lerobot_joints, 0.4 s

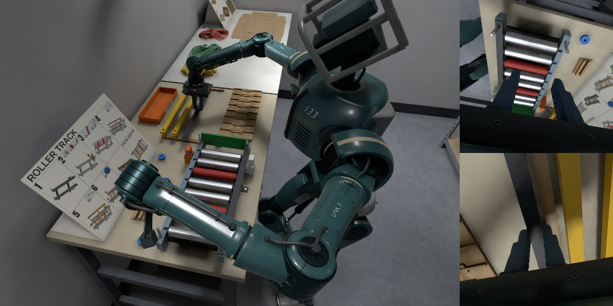R joints 81 66 -91 86 -94 81 -57, 478 -423 56, 0 -2 -100, 98 -22 0, 19. L joints 110 57 -96 84 119 -96 108, 477 292 263, -8 -33 -94, 98 -22 -1, 45. Torso joints 379. Base. Camera 338 681 843, 0 -71 -70, -100 0 0
{"right_j1.pos": 81.4, "right_j2.pos": 65.8, "right_j3.pos": -91.0, "right_j4.pos": 85.9, "right_j5.pos": -93.8, "right_j6.pos": 81.2, "right_j7.pos": -57.0, "right_grip.pos": 17, "left_j1.pos": 109.6, "left_j2.pos": 57.2, "left_j3.pos": -95.8, "left_j4.pos": 84.3, "left_j5.pos": 119.0, "left_j6.pos": -96.3, "left_j7.pos": 108.2, "left_grip.pos": 41, "t1.pos": 379.4, "forward.pos": 0.0, "left.pos": 0.0, "turn_left.pos": 0.0}

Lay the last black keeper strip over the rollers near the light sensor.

{"right_j1.pos": 84.5, "right_j2.pos": 53.3, "right_j3.pos": -89.4, "right_j4.pos": 87.9, "right_j5.pos": -93.8, "right_j6.pos": 86.7, "right_j7.pos": -42.8, "right_grip.pos": 8, "left_j1.pos": 109.6, "left_j2.pos": 57.2, "left_j3.pos": -95.8, "left_j4.pos": 84.3, "left_j5.pos": 119.0, "left_j6.pos": -96.3, "left_j7.pos": 108.2, "left_grip.pos": 41, "t1.pos": 379.1, "forward.pos": 0.1, "left.pos": 0.2, "turn_left.pos": 0.0}
